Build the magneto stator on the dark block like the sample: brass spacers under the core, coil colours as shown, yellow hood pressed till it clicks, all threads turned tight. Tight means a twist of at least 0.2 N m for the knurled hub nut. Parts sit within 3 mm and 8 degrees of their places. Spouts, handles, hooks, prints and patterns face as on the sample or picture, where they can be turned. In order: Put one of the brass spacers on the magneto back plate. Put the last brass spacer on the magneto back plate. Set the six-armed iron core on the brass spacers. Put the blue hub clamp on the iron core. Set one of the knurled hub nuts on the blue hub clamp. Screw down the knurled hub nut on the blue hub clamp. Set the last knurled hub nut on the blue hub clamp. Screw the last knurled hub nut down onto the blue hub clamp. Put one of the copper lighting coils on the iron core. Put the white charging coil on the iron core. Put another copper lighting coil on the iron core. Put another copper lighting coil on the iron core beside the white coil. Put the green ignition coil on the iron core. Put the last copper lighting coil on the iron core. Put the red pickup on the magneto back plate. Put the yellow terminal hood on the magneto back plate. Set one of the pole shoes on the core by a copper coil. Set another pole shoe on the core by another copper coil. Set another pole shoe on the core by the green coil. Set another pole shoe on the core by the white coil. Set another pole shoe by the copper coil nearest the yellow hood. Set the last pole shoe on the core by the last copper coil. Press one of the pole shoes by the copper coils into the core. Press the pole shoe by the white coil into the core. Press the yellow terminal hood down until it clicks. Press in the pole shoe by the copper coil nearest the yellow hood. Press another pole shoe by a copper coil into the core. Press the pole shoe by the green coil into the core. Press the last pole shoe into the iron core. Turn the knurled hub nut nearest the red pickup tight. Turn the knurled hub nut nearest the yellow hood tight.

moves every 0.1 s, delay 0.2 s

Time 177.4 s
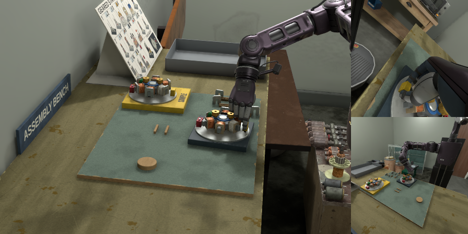C525 R551671597501600498475498403007t513526604i513554605m506538553r491536547l482535542e614603631

R500500499
hold
hold
hold
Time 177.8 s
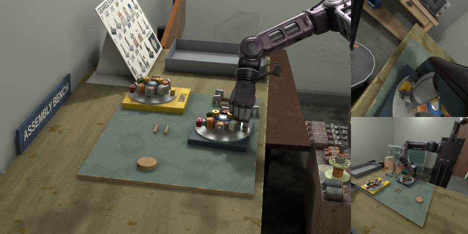C525 R552672597501600498475498403007t513526604i513554605m506538553r491536547l482535542e614603631

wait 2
R499500499t501510497i502490497
Rt500504499i500496499
Rt500499500i500501500
Rt500497500i500503500
Rt500497500i500503500
hold
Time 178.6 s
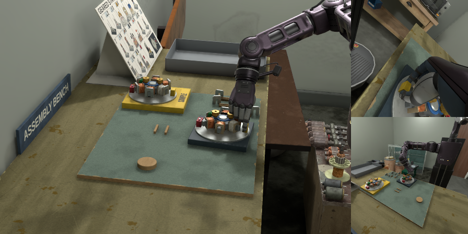C525 R552672597501600498475498403008t513525604i513554605m506538553r491536547l482535542e614603631

Rt500497500m500499502r500500501l500500501
Rt500497500i500501500m500499505r500500503l500499503
R500499499i500501500r500499503l501498505
R500491499i500502500m499500505r500499505l500499503
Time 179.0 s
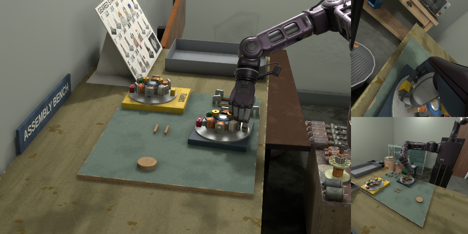C525 R551672597501600498475498403013t513522604i513557605m506538553r491536547l482535543e614603631

R500482500t500495500i500505500m499500505r500500503l501498503
R502479511500506499500r500500503l501499502
R503481525500513498500m500500502l501499502
R503489539499521497500m500500501r500500502
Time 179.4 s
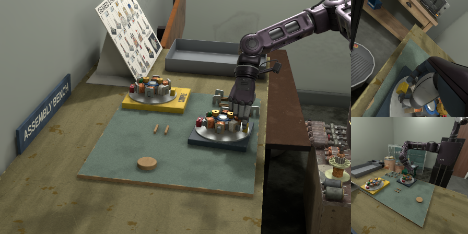C525 R551667597501600498475498403018t513518604i513561605m505537561r491535552l482533547e617602631

R503497547498525497500l500500501
R504503552498528496500r500500501
R505504554498528496500
R505503553498528497500r500499501l500500501
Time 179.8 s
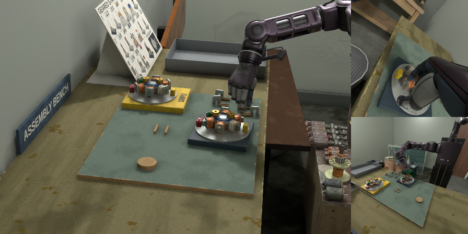C525 R552664611503600496451498413021t513516604i513563605m505537562r491535554l482532549e623603631

R504503553498528497500
R504504553498529497500
R505504553498528497500
R504504549498526498500
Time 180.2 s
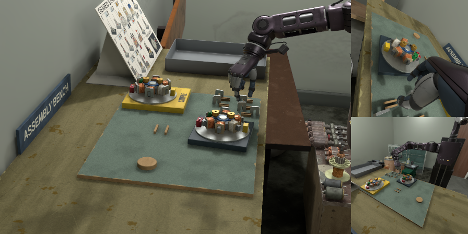C525 R554665636506599489418499443021t513516604i513563605m505537562r492534555l482532550e627604630

R504505543498523499500
R502508530499516499500
R501511517499510499500
R500510505
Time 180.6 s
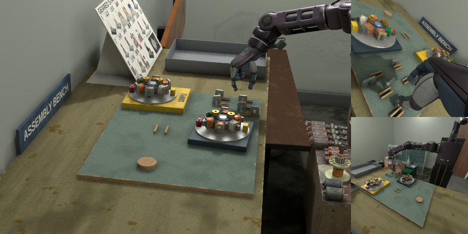C525 R555667655504599484403499475021t513516604i513563605m505537562r492534555l482532550e623604630

R500506501
hold
hold
hold
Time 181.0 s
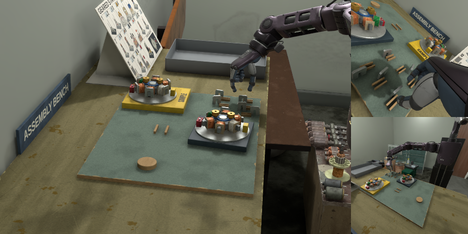C525 R555671658503598482402500480021t513516604i513563605m505537562r492534555l482532550e621605631

R501499497503505500500
R502499496506511500500
R503498495510518500500
R503497495511522500500
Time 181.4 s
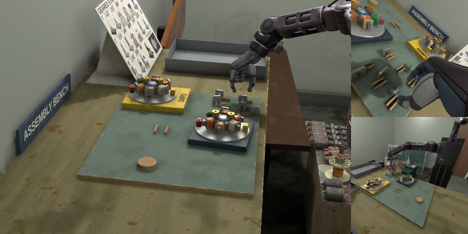C525 R556671658503599486401501487021t513516604i513563605m505537562r492534555l482532550e626605630

R501497495510519501500
R500498496507513501500
R500500498504507500500
R499501499
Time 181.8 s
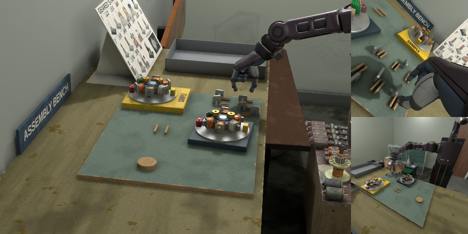C525 R557670657500600499401500512021t513516604i513563605m505537562r492534555l482532550e636604628

R500502499
R500501499
hold
hold
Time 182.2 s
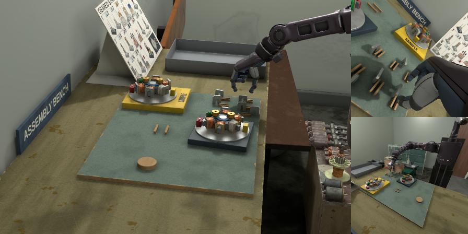C525 R556671657500600501401500515021t513516604i513563605m505537562r492534555l482532550e636604628

R499504496500501500500
R499508494499502500500
R499510495
R499510498t500504500i500496500
R500509499
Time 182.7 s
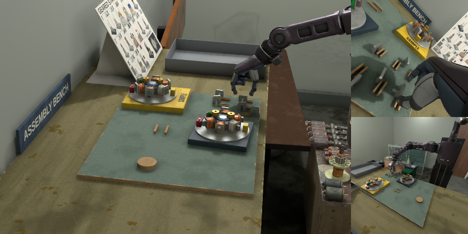C525 R556674656500600500401500516021t513516604i513563605m505537562r492534555l482532550e635604628

R500507499t500504500
Rt500504500i500497500
Ri500497500
Rt500503500
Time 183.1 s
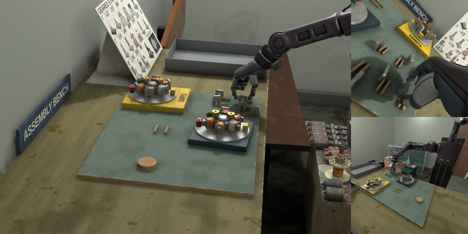C525 R556677656500600500401500516015t513520604i513559605m505537562r492534555l482532550e634605629

Rt500503500i500497500
hold
Rt501508498i501491498m500500498r500500498l500501498
R500498498t501514496i502486496m500500497l501500498
R500489498t501515496i502485496r500500497l501500498
R498479496t501515495i502484495m500500497l501501498
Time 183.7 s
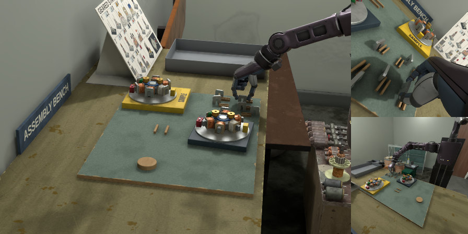C525 R556677656500600500401500516012t513522604i513557605m505537561r492534554l482533549e634605629

R493475484501501499500r500500498l501500498e509501496
R488477470500502499500m500500497r500500498l500500498
R482483457500503500500t501515496r500500498l500500498
R479489450500503500500
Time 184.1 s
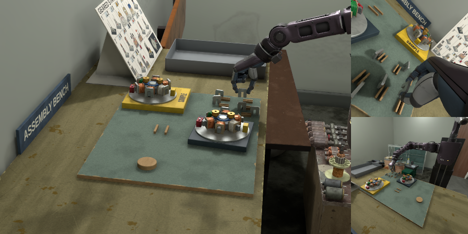C525 R554668650500600500402500518011t513523604i514556605m505537557r492534552l483533547e638605628

R477492446500503500500m500500498r500500498l500501498
R478492446500504500500
R479493448500504500500
R480493451499503500500m500500498r500501498l500501499
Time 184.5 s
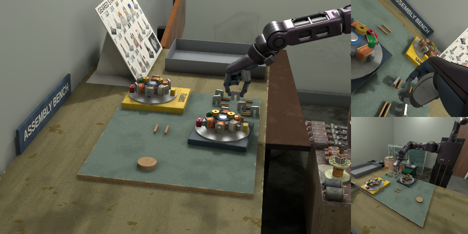C525 R546664629500600501403500522011t513523604i514556605m505537555r492534549l482534544e634604629

R484496462499502500500
R490500475499502500500
R495502487
R499502495
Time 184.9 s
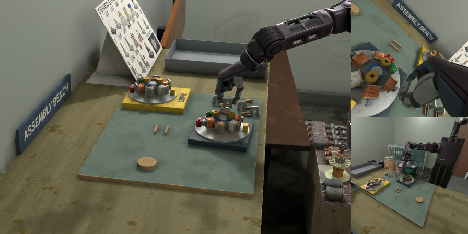C525 R540662614500600500403500525011t513523604i514556605m505537553r492535548l482535543e626604630

R500502499t502515495m500501499r500501499
hold
hold
R500499499
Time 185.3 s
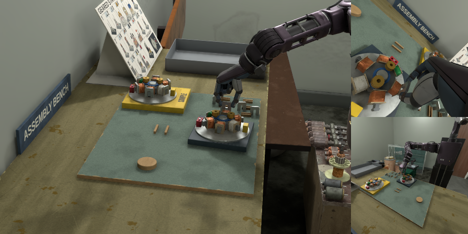C525 R540663613500600500404500526011t513523604i514556605m505537553r492535547l482535543e624604630

R500499499500500501500
R502499500500501504500
R503500500499502508500
hold
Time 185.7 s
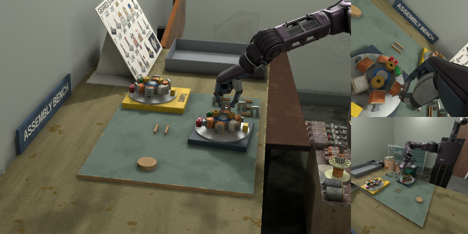C525 R540663613499600500403499526011t513523604i514556605m505538552r492535547l482535543e624604630

R501501499500501503500
R500502499
R499503499
R500503499
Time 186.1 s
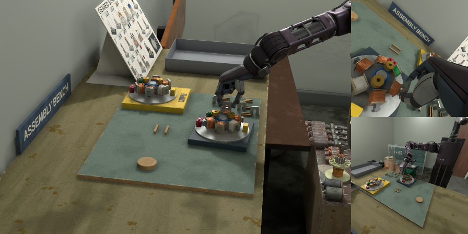C525 R540664613492600499404493528011t513523604i514556605m505538552r492535547l482535543e627604630

R500503499
R500504499
R500504499t503515496r499501500
R499500499
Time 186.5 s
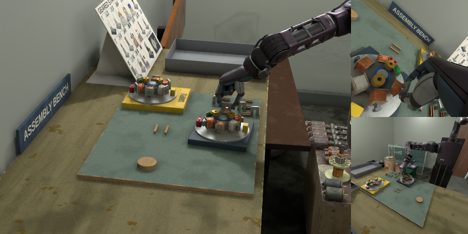C525 R540665613492600499404493528011t513523604i514556605m505538552r492535547l482535543e627604630

hold
hold
hold
R500499499
hold
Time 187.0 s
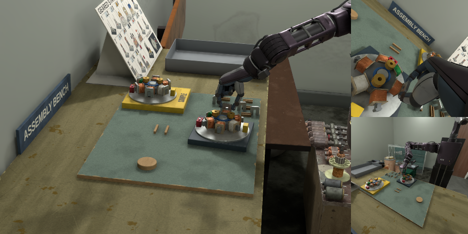C525 R540665613492600499404493528011t514523604i514556605m505538552r491536547l482535543e627604630

Rt501513496i501488496
Rt500506499i500495499
Rt500499500i500501500
Rt500497500i501503500
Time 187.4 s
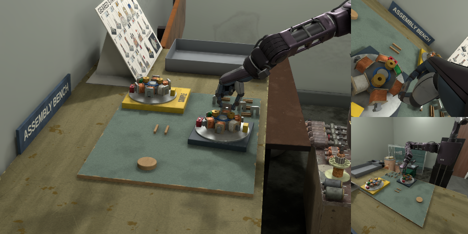C525 R540665613492600499404493528012t514523604i513556605m505538552r491536547l482535543e627604630

Rt500496500i501504500
hold
Rt500497500i500502500m500499502r500500501l500500501
Rt499498500i499501500m500499506r500498503
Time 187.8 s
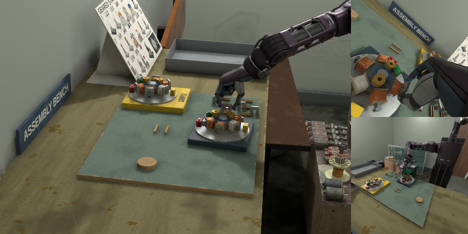C525 R540665613492600499404493528016t514520604i514559605m505538552r491536547l482535543e627604630

Rt499498500i499501500m500499507r501497504l501498504
R501493500i499501500m500499506r500500504l500499503
R502484502t499498500i499502500m500500504r500500503
R512487512500497499500m500500503r500500502l500500501
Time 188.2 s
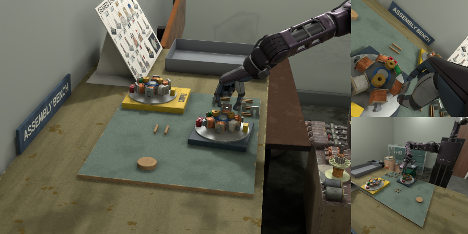C525 R540665613492600499404493528019t513517604i513561605m505537557r491534550l482534545e627604630

R523499523500494497500r500500502l501500501
R532510532500492497500r500500502l501500501
R534515535500492497500l500500501
R534516535501492497500r500500502l500500501
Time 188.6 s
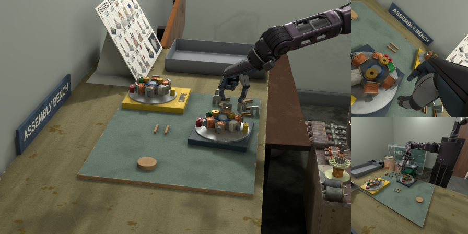C525 R545661618494600499403495524021t513515604i512563605m505536562r492534553l482533547e634603629

R532516533502492497500l500500501
R525513525501493497500e513499495
R516511516501495498500l500500501
R508507508r500499500
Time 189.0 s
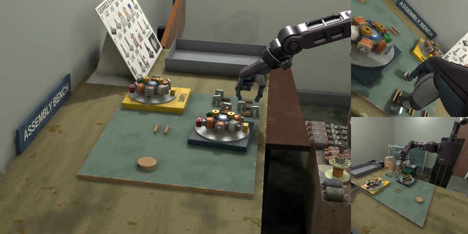C525 R560668634498600499401499512022t513515604i512563605m505536562r492534555l482533549e646601625

R503505502
hold
hold
hold
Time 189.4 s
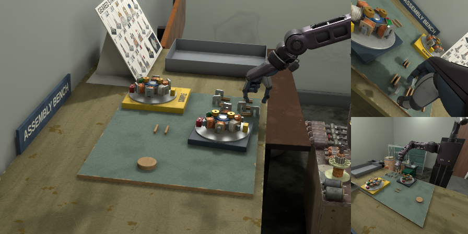C525 R563671638499600500400500509022t513515604i512563605m505536562r492534555l482533550e647602624

hold
R498504495500500499500
R497507492
R498511493
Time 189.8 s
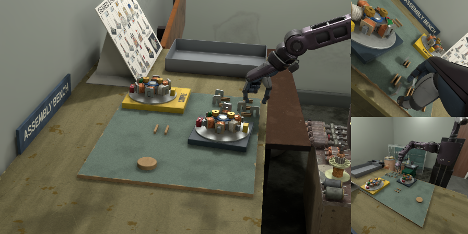C525 R563671637500600500400500509022t513515604i512563605m505536562r492533555l482533550e647602624

R499511497t500505500i500496500
R500510499
R500507499i500496500
R499504499t500504500i500496500
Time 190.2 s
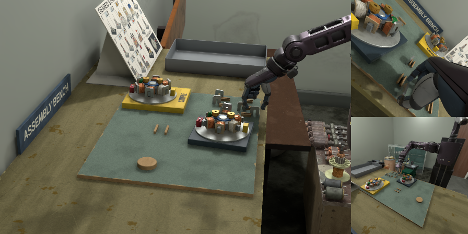C525 R563676635500600500400500509017t513518604i512561605m505536562r492533555l482533550e644602625

Ri500496500
Rt500504500i500496500
Rt500499500i500499500
Rt500505499i501494499
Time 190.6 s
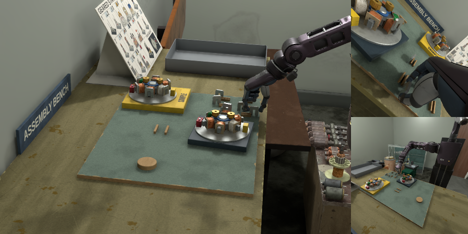C525 R563677636500600500400500509013t513521605i513558605m505536562r492533555l482533550e644602625

Rt501512497i502488497m500500498r500500498l501500498
R500498499t501517495i502484495m500500497
R500490499r500500497
R500480499t502516495i502484495m500500497l501500498
R499471498r500500498
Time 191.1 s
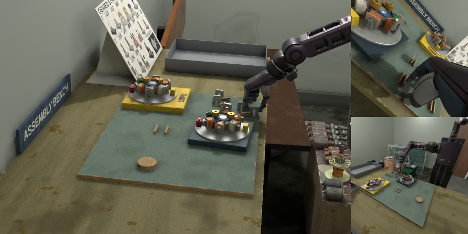C525 R563677636500600500400501509011t513523604i513556605m505536560r492533554l482533548e644602625

R498465497m500500497r500500498l500500498
R495464493500501500500r500500498l500500498
R491468486500502500500e504501499
R482479473500503500500m500500498r500500498l500500498e493504504
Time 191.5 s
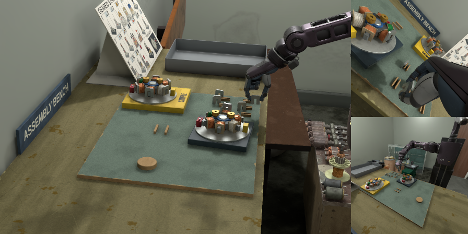C525 R562664635500600500400500509010t513523604i513556605m505536557r492533551l482533546e648600623

R474488462500504500500
R470494456500504500500
R470496455500504500500t501515496m500501498r500501499l500501499
R470497454500505500500
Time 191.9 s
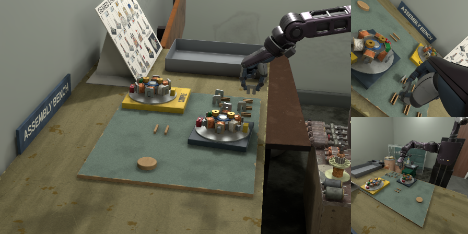C525 R555656624500600500401500514010t513523604i513556605m505536554r492533549l482533544e642602626

R470497455500505500500
R470497455500505500500
R471497456500504500500t501516495r500501499l500501499
R474499459500504501500
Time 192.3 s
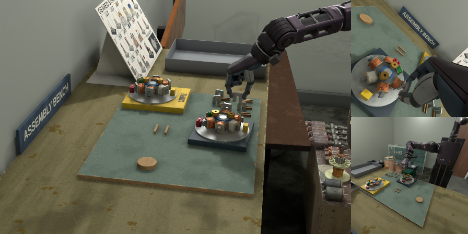C525 R545655607500600500402500520011t513523604i513556605m505537553r492534548l482534543e629603630

R478503466500504501500e453502499
R486510477
R492515487500501500500r499501499
R498518494
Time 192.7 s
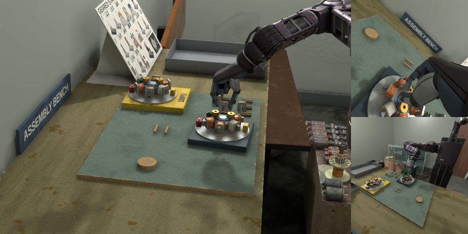C525 R535655591500600500403500525011t513523604i513556605m505537553r492535547l482535542e608605631

R500516498
R500511500
R500506499
hold
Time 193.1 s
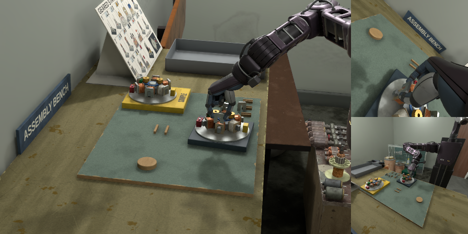C525 R533662588500600500403500526011t513523604i513556605m505537553r491536547l482535542e603607630

hold
hold
R502500499500499501500
R503500498501497503500
R504501498501497503500
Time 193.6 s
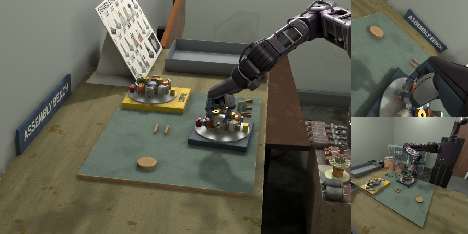C525 R533663588500600500403500526011t513523604i513556605m505537553r491536547l482535542e603607630

hold
R500502499
R499502499
R500502499
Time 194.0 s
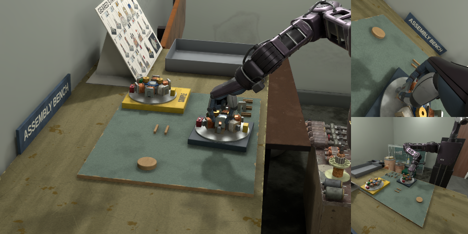C525 R534664588497600501403497523011t513523604i513556605m505537553r491536547l482535542e605608630

R500503499
R500504499
R500504499
R500504499
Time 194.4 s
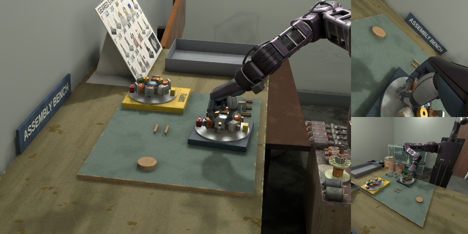C525 R534665588497600501403496523011t513523604i513556605m505537553r491536547l482535542e604608630

R500499499
hold
hold
R500500499
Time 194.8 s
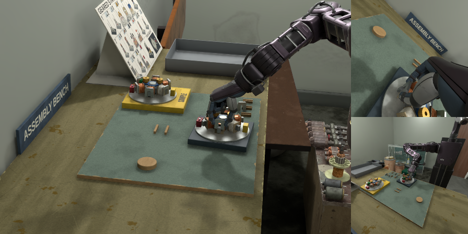C525 R534665588497600501403497523011t513523604i513556605m505537553r491536547l482535542e604608630

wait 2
Rt500512497i502488497
Rt500504499i501496499
Rt500499500i500501500
Rt500497500i500503500
Rt500495500i500505500
hold
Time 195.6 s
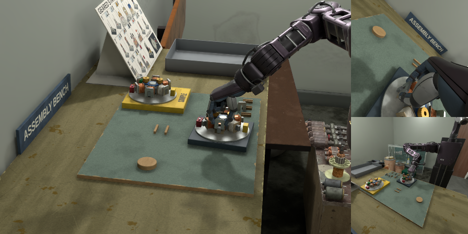C525 R534665588497600501403497523013t513522604i513557605m505537553r491536547l482535542e604608630

Rm500500502r500500501l500500501
Rt500498500m500500505r500499503l500499503
R500498499r500498506l501498505
R500489499m500500505l501497504
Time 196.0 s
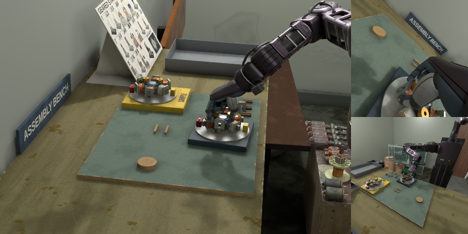C525 R534665588497600501403497523019t513518604i513562605m505537553r491536547l481535542e604608630

R501478500m500500505r500500503l501499504
R502473509r500501503l500500503
R503476522501501500500t500499500i500501500r500500502
R504489538500502500500m500500501
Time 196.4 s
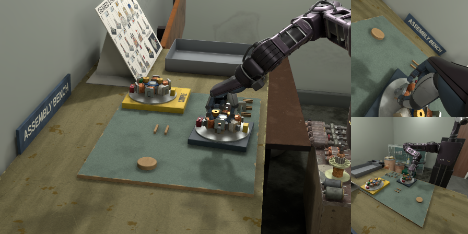C525 R534661588497600501403497523020t513517604i513562605m505537560r491534553l482533547e605607630

R504502549500503499500r500500501
R505510556500503499500r500500501
R506511557500503499500
R506511556500503500500
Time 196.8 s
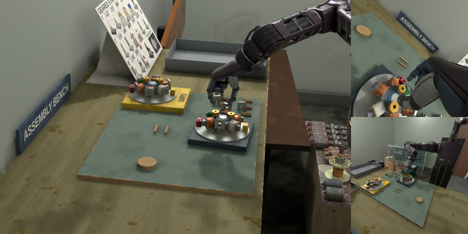C525 R535656602497600501403497525021t512516604i513563605m505537562r491534555l482533550e616604631

R506511555500503500500
R505511555500503500500
R505511555500504499500
R505511556501504499500
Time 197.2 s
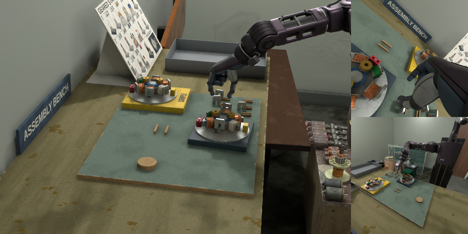C525 R537661625498600501404498529021t512516604i513563605m505537562r491534555l482533550e625604630

R505511556501503499500
R505511554501503500500
R505510551500503500500
R504509539
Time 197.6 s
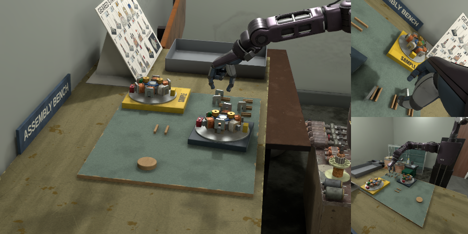C525 R538666651499600500406499534021t512516604i513563605m505537562r491534555l482533550e623604630

R503507525501501500500
R501506511
R501503503
R500501499
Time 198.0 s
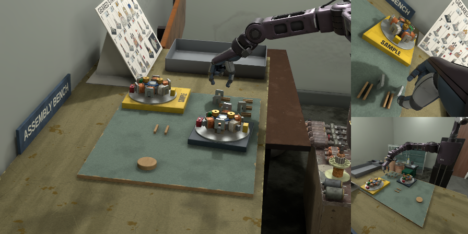C525 R539669665499600500407500536022t512516604i513563605m505537562r491534555l482533550e619606631

R500500499
hold
hold
R499504495500501499500
R498508493
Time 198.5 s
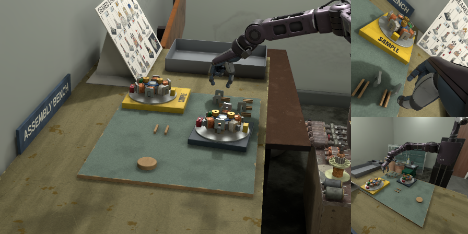C525 R540671667499600501407499537022t512516604i513563605m505537562r491534555l482533550e619606631

R498511494499501499500
R499512497t500504500i500495500
R500510499
R500507499t500504500i500495500
